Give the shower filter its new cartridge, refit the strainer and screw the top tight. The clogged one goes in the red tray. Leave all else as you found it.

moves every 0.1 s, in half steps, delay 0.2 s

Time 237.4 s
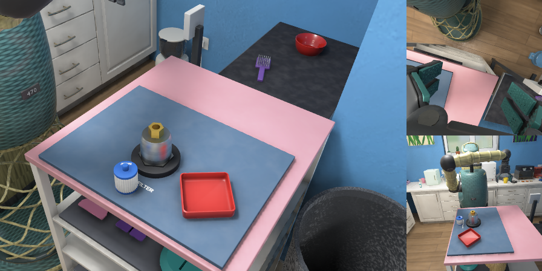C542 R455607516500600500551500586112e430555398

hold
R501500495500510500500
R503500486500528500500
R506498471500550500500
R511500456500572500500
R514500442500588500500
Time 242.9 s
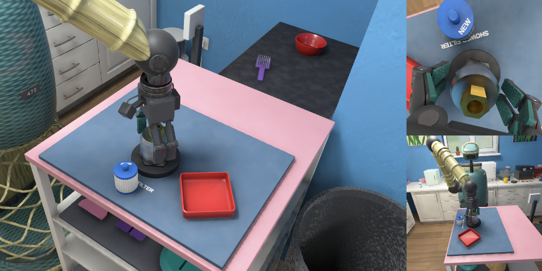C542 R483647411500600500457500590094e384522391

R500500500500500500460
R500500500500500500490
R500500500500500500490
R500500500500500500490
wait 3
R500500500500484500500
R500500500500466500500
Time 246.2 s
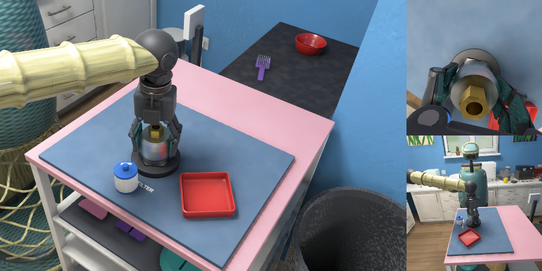C542 R483647411501600501600499500070e389576335

R501500497498398501500
R501500497497398502500
R501500497497396502500
R501500497497396502500
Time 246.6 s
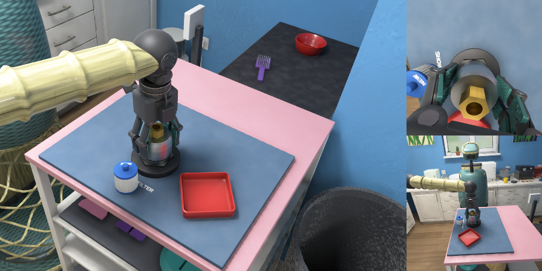C542 R483646411501600501570498572070e391585332

R501500497498398501500e513532494
R501500497497398499500
R501500497497406499500
R501500497497434499500
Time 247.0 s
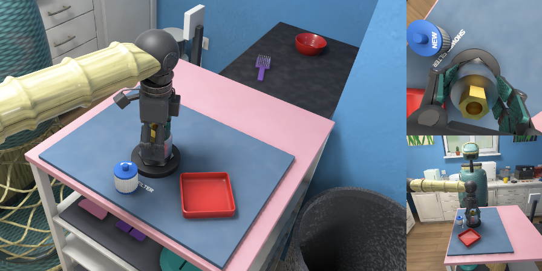C542 R483646412500600501498499600070e393591330

R501500497497462499500
R501500497497482499500
R501500497497492499518
hold
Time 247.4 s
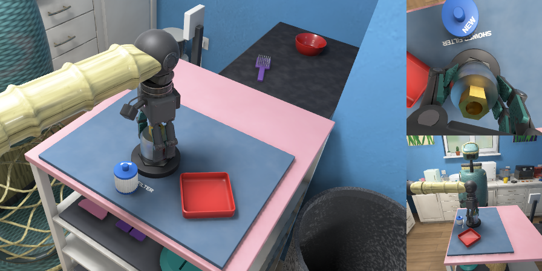C542 R483646412500600501448499586070e394595329

hold
hold
hold
hold
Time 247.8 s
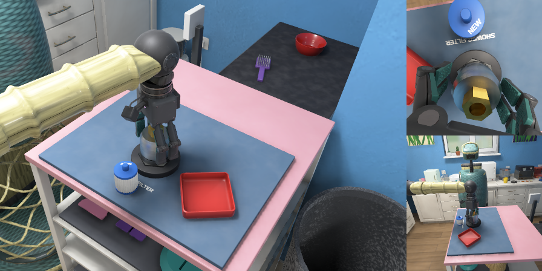C542 R483646411500600500445500584088e394595329

R499500503500544500500
R499500503500588500500e496480505
R499500503500602500500
R499502503500604500500
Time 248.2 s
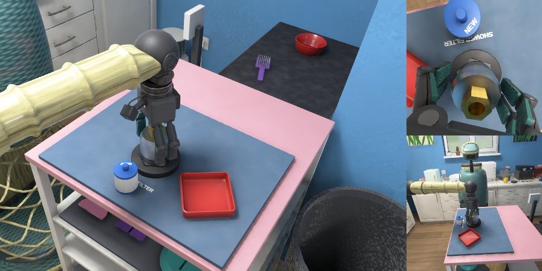C542 R483647411500600500457500590088e394594330

R501500502500604500500
R499500503500604500500
R498500501501604502500e494474509
R500498500500604500500
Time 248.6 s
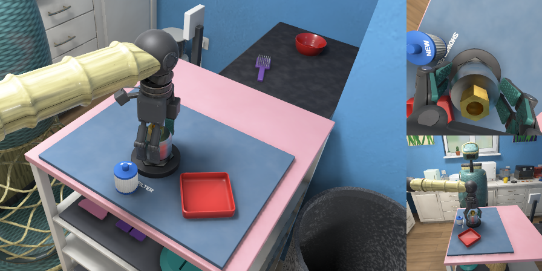C542 R483647412500600500534500594088e393588331

R500498500500604500500
R501498502500604500500
R500500500500604500500
R500500500500602500500
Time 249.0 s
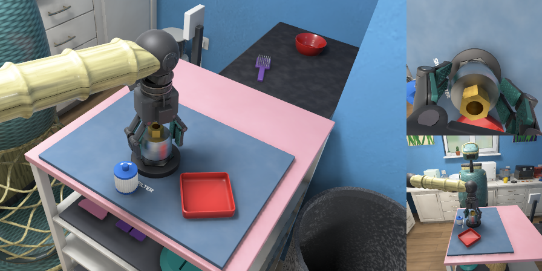C542 R483647412500600500591500541088e391581334

R500498500500604500500e492466514
R499498503500604500500
R500500500500604500500
R500500500500604500500
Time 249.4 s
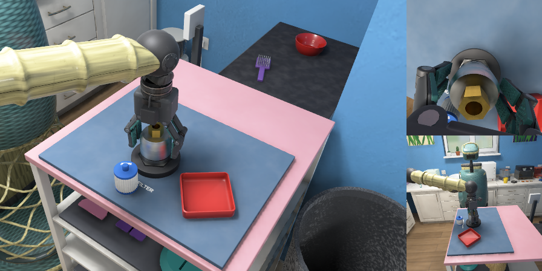C542 R483647411500600500593500464088e389573337

R500498500500604500500
R499498503500604500500
R499498503500608500500
R500498500500608500500e493456530
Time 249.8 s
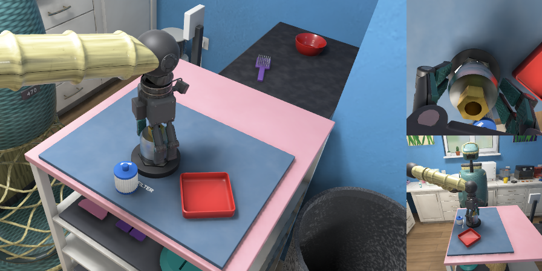C542 R483647411500600500548500412088e388564342

R500498500500608500500
R500500500500608500500
R501498502498610501500
R499498503498608501500
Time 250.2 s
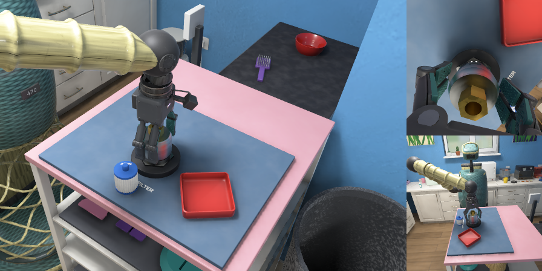C542 R483647411500600501459500409088e386553349

R501498502500608500500
R500500500500608500500
R500498500500608500500
R498498501498610501500
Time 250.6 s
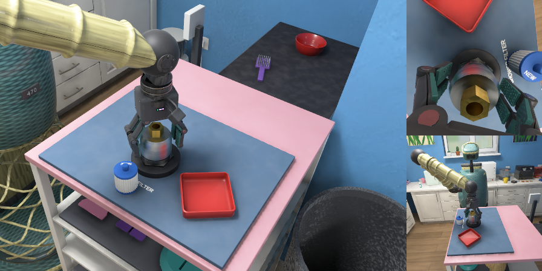C542 R483647411500600500408500460088e385542360

R498498501498610501500
R500500500500608500500
R500500500500598500500
R500498500500570500500
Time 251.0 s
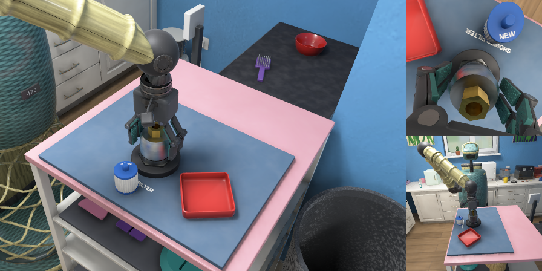C542 R483647411500600500414500551088e384530376

R501498502500542500500
R500500500500520500500
R500500500500506500460
R500500500500502500460
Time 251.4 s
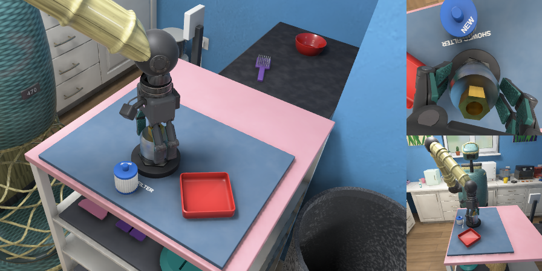C542 R483647411500600500454500589088e384523388

R500500500500500500460
R500500500498500501490
R500500500498500501490
R500500500500500500490
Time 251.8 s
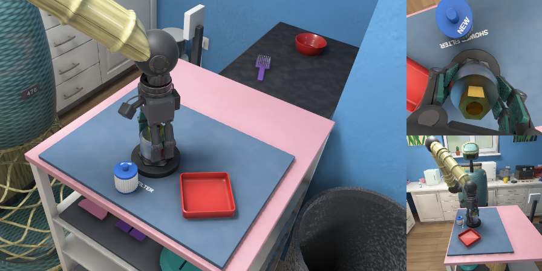C542 R483647411500600500457500590070e384523389

hold
hold
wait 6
R500500500500454500500
R500500500500408500500
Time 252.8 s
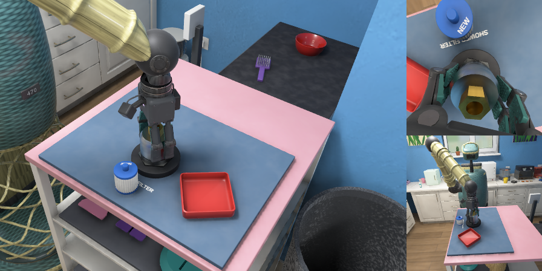C542 R483647411500600500457500590069e385523389

R499500498502392499500
R500500500502390499500
R498500501500390500500
R498500501500392500500
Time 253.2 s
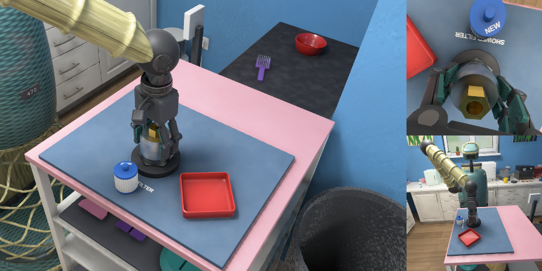C542 R483647411500600500416500555069e384529376

R498500501502390499500
R498500501502392499500
R498500501502392499500
R498500501502390499500
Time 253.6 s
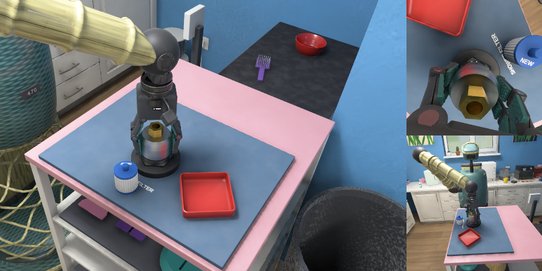C542 R483647411500600499403499474069e385541361

R498500501502392499500
R497500499502390499500
R497500499501392502500
R497500499501392502500
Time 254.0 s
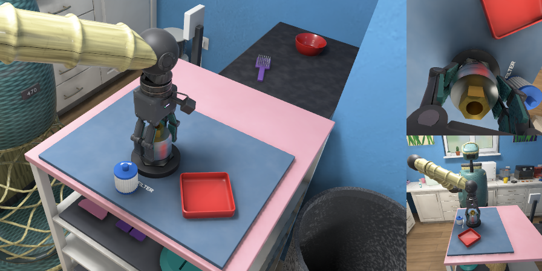C542 R483646411500600499455500411069e386553349

R497500499501394502500
R497500499500396500500
R499500498500396500500
R499500498501396502500
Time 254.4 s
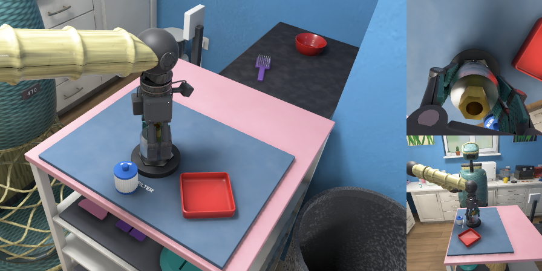C542 R483646411500600499535499406069e387563342

R499500498501396502500
R499500498500396500500
R499500498500396500500e509544480
R499502498500396500500
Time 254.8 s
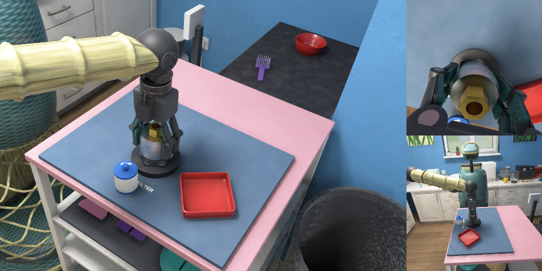C542 R483646411500600500591500459069e389572337

R499502498500396500500
R499502498498396501500
R501502497498396501500
R501500497498398501500
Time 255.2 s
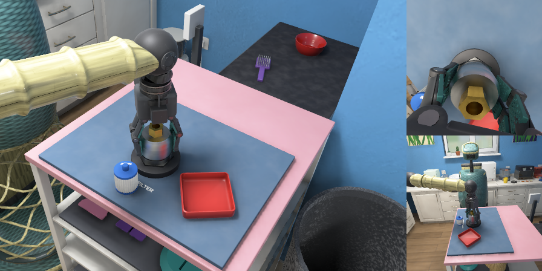C542 R483646412501600501593499537069e390581333

R502500499498396501500e511536491
R502500499498396501500
R502500499498396501500
R500500500500398500500
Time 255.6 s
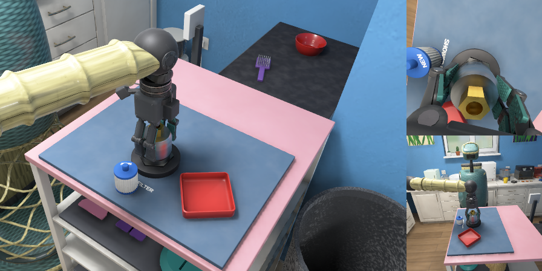C542 R483646412501600500538500592069e392588331

R500500500500406500500
R500502500498432501500
R500502500498460501500
R500500500500480500500
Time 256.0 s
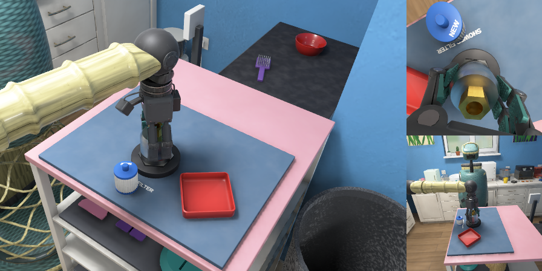C542 R483646412500600501464499593069e394594330

R500500500500492500512
hold
hold
hold
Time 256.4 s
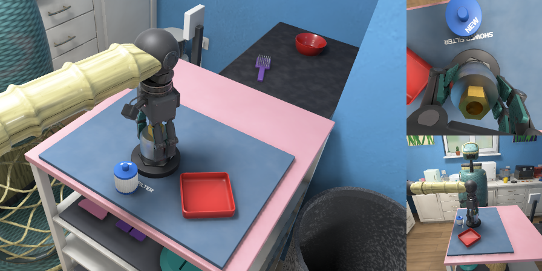C542 R483646412500600500446500584072e394596329

hold
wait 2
R500500500500544500500e498494501
R500500500500588500500
R498500501500602500500
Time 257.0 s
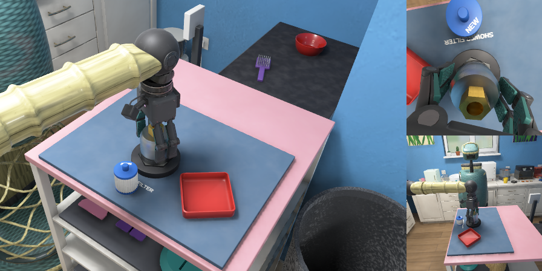C542 R483646412500600500446500584082e394595330

R499498503500604500500
R500498500500604500500e495474508
R500500500500604500500
R500500500500604500500
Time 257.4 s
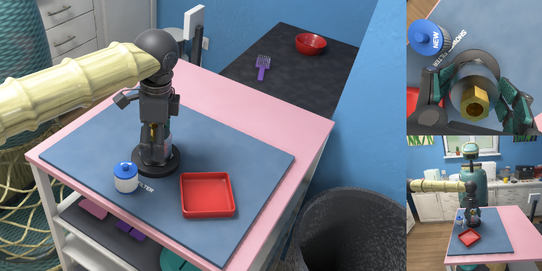C542 R483646412500600500515500599082e393590331

R500498500500602500500
R500498500500602500500
R500500500500604500500
R500498500500604500500e494470513
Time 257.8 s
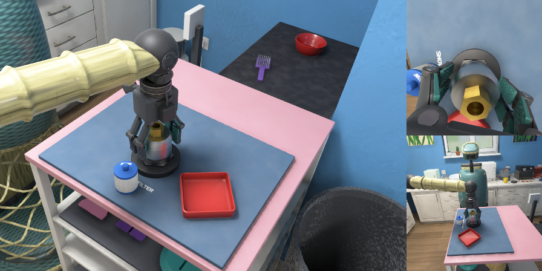C542 R483646411500600500581500558082e391583333

R501498502500602500500
R500500500501604502500
R500498500500604500500
R498498501500604500500
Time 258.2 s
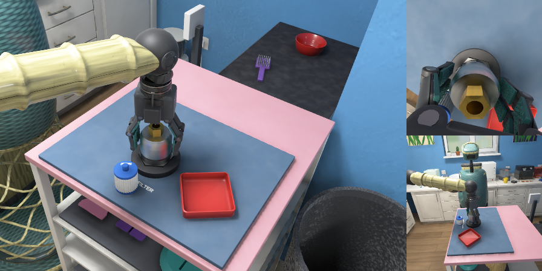C542 R483646411500600500599500483082e390576336

R499498503500602500500
R501500502500604500500
R500500500500606500500
R498498501500608500500
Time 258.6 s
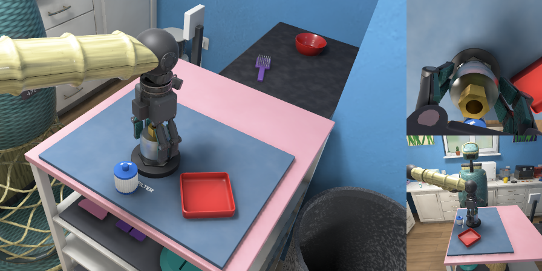C542 R482646411500600500557500418082e388567340

R498498501500608500500e493458530
R500498500500608500500
R500500500500608500500
R501498502500610500500
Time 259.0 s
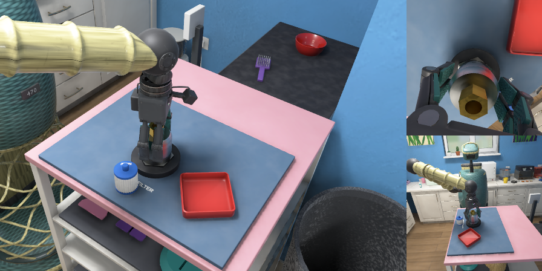C542 R482646411500600500479500402082e386557346

R501498502498608501500
R500500500498608501500
R500500500500610500500
R498498501500608500500
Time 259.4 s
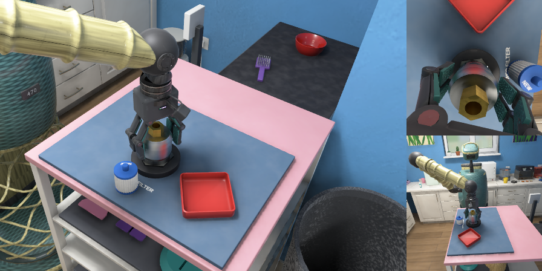C542 R483646411500600500413500450082e385546356

R498498501500608500500
R500500500500608500500
R501498502500608500500
R501498502500598500500
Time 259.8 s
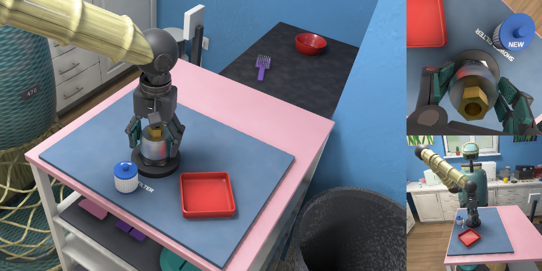C542 R482646411500600500405500531082e383534370

R500498500498570501500
R499500498498542501500
R500500500500520500500
R500500500500506500460
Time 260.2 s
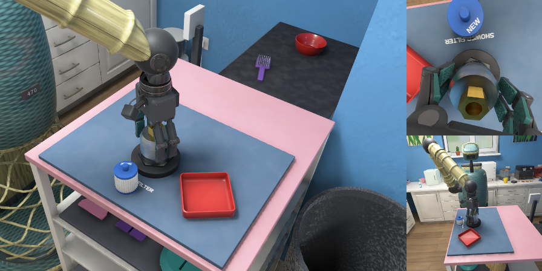C542 R482646411500600500448500585082e384525385

R500500500500502500460
R500500500500500500460
R500500500500500500490
R500500500500500500490
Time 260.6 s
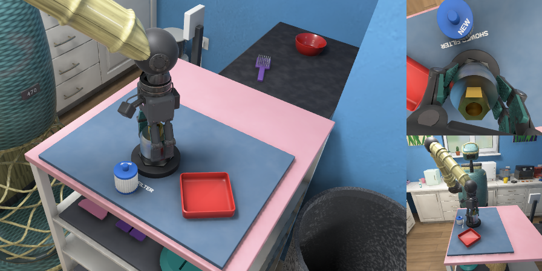C542 R482646411500600500457500590070e384524388

R500500500500500500490
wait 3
R500500500500454500500
R500500500500408500500
R502500499502392499500
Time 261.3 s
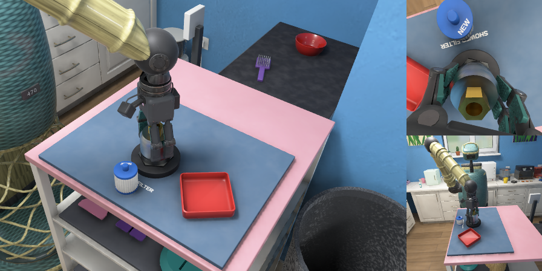C542 R482646411500600500453500588069e384524388

R502500499502390499500
R500500500500390500500
R500500500500392500500
R500500500502392499500
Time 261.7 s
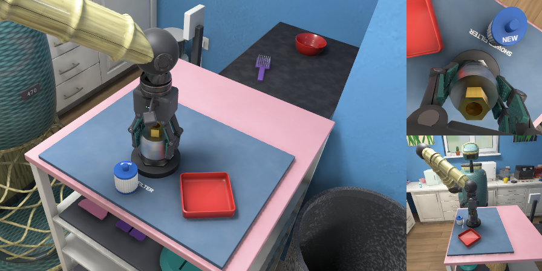C542 R483646411500600500403500525069e384533370

R500500500502392499500
R498500501500390500500
R498500501500392500500
R498500501502392499500
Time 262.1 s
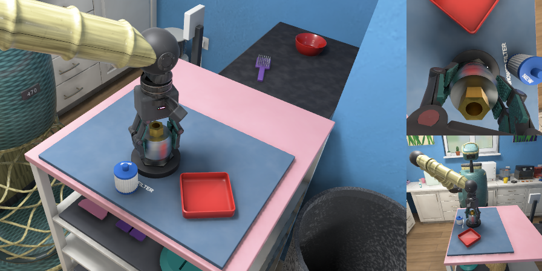C542 R483646411500600500417500445069e385545356

R498500501501390502500
R498500501501392502500
R498500501500392500500
R497500499502394499500
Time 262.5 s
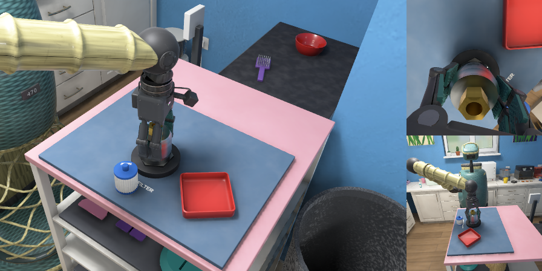C542 R483646411500600500485500401069e386557347

R497500499501396502500
R497500499499396503500
R497500499500396500500
R497500499500398500500
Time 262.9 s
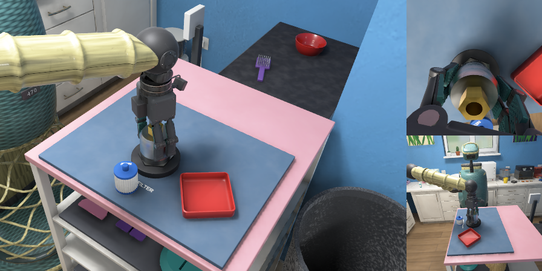C542 R483646412500600500561500421069e388567340

R497500499500398500500e511544479
R499500498499396503500
R499500498501396502500
R497502499500396500500
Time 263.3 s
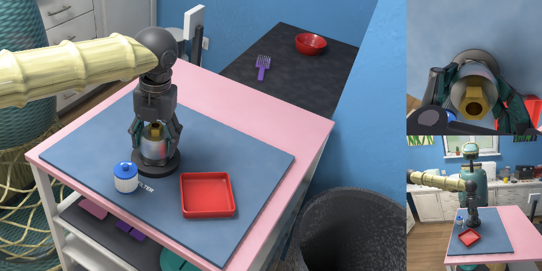C542 R483646412501600500599499488069e389576335

R497502499500396500500
R499502498498396501500
R499502498498398501500
R499502498498396501500e508536490
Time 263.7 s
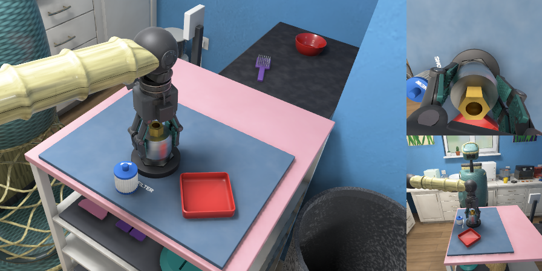C542 R483646412500600500578499562069e391583332

R499500498498396501500
R499500498498396501500
R499500498500396500500
R499500498500404500500
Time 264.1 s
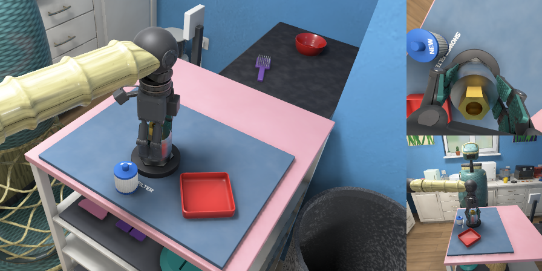C542 R482646412500600500520500598069e393591330

R499500498498432501500
R500502500498460501500e506514499
R500500500498480501500
R500500500500492500500
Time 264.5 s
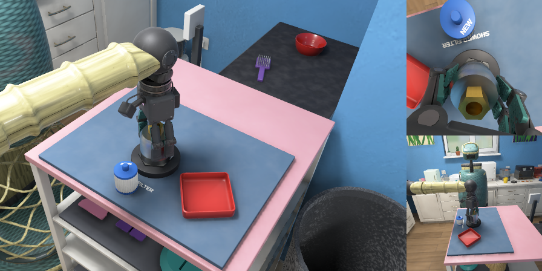C542 R483646411500600500451500587069e394595329

R500494500
R498492501
hold
R498496501
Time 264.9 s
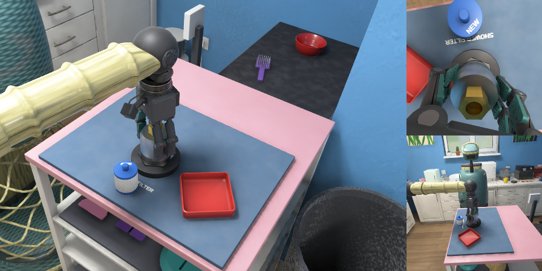C542 R483645411500600500445500584069e394597329

R501498502
hold
hold
R498488501
R498478501
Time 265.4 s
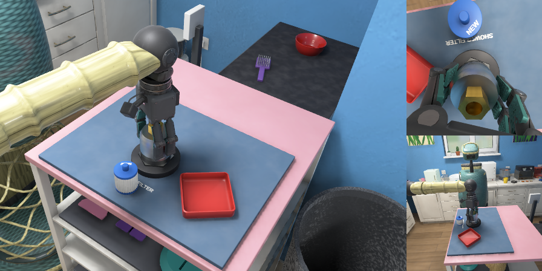C542 R483645411500600500446500584069e394596329

R501464502
R501454502
R500458500
R500472500
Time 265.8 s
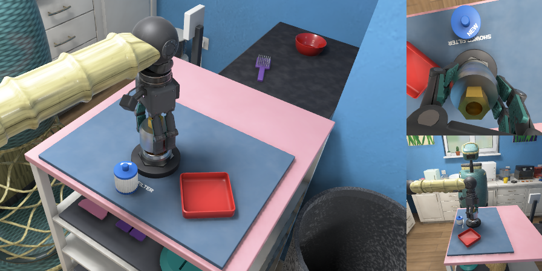C542 R483639411500600500446500584069e394594330

R500488500
R501496502
hold
hold
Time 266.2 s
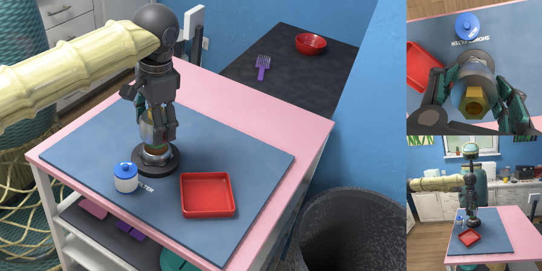C542 R482634411500600500446500584069e393591331

R507496512500508500500
R517494527500514500500
R532494549498516501500
R542498566500518500500
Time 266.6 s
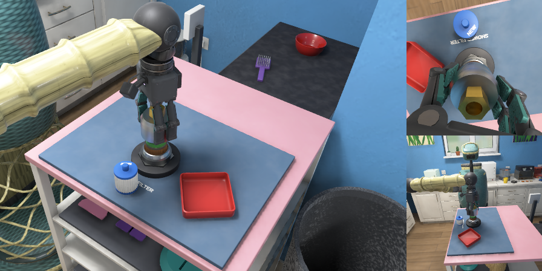C542 R484634413500600500449500586069e394590331

R551508577500520500500e569492549
R551522577500518500500
R544542569502518499500
R537560557501518497500
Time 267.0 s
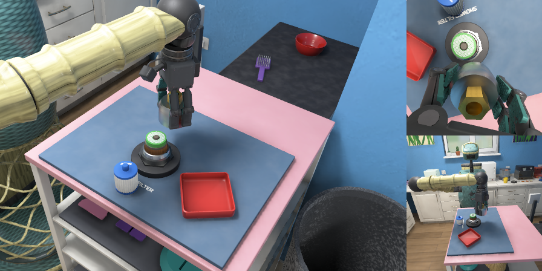C542 R493635428499600500462500592069e407587341

R525570537501518497500
R512572521502516499500
R504554507502510499500
R500532500
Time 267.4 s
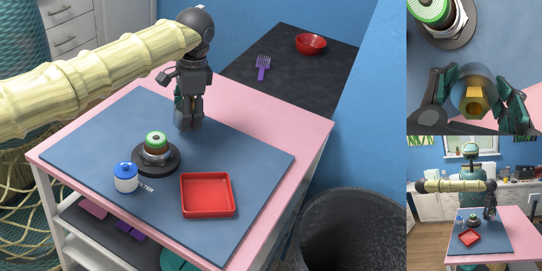C542 R500648438500600500475500597069e418590349

R498516501
R500510500
R500504500
hold
